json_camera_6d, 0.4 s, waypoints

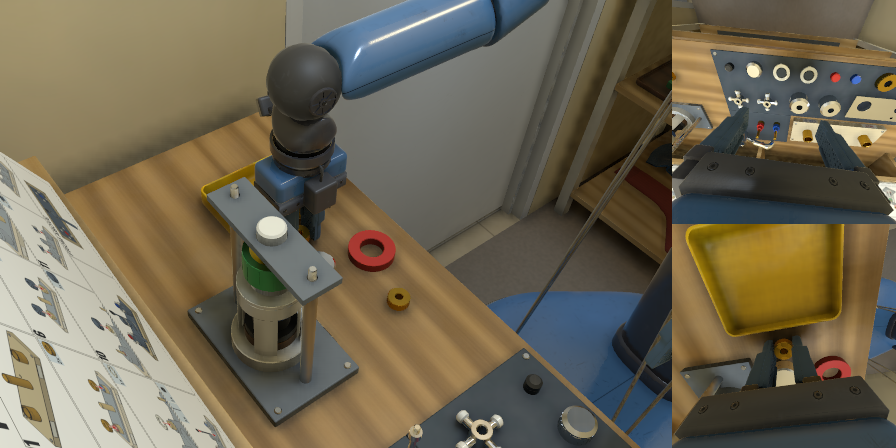R -45 10 914, -6 68 73, 78 -43 46, 25. L 303 140 604, -29 75 59, 54 64 -55, 94. Base. Camera 703, 6 -68 -73
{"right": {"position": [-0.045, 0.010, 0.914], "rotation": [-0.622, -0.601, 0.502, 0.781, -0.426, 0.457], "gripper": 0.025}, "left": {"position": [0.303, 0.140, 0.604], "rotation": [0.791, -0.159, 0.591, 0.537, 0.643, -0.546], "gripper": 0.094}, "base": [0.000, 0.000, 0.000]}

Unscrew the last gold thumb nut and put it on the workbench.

{"right": {"position": [-0.045, 0.016, 0.920], "rotation": [-0.616, -0.604, 0.506, 0.786, -0.421, 0.453], "gripper": 0.044}, "left": {"position": [0.303, 0.140, 0.604], "rotation": [0.791, -0.158, 0.591, 0.537, 0.643, -0.546], "gripper": 0.094}, "base": [0.000, 0.000, 0.000]}
